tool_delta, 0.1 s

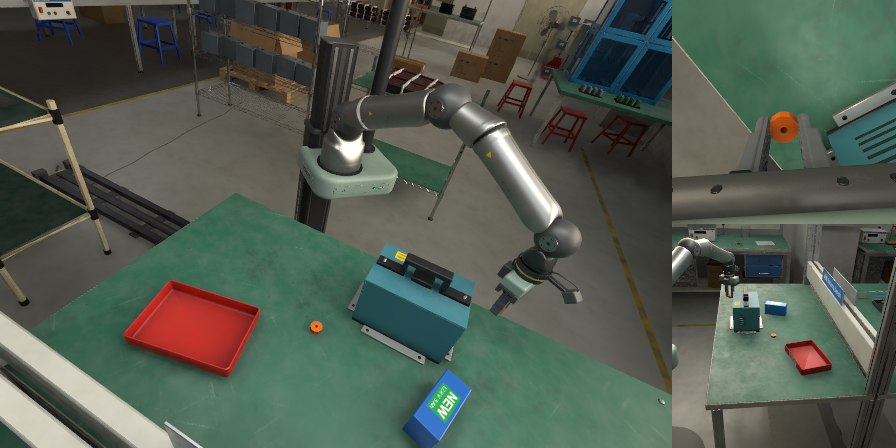R 496 568 470, 0 100 0, -80 0 -60, 25. Base. Camera 662, 11 63 77, 98 -17 0

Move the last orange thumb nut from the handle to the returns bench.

R506481522500501518475 B500500500
